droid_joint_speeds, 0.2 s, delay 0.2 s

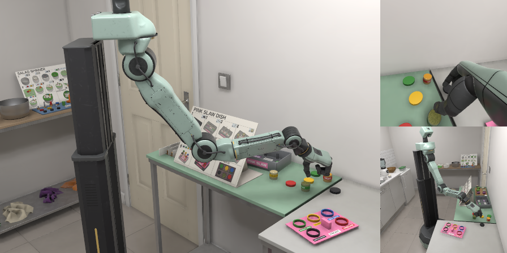R joints -2 28 73 17 -60 5, 781 118 80, 5 34 -94, 100 0 6, 31, tips 20 21 149, 20 91 150, 8 52 89, -13 48 80. Torso joints 731. Base. Camera 312 -1555 891, -3 94 -33, 100 2 -4

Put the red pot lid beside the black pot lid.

[0.01, -0.03, 0.15, 0.23, -0.38, -0.69, 0.73, 0.000, 0.000, 0.000, 0.000, 0.000, 0.000, 0.000, 0.000, 0.000, 0.000, 0.000, 0.000, 0.000, 0.000, 0.000, 0.00]
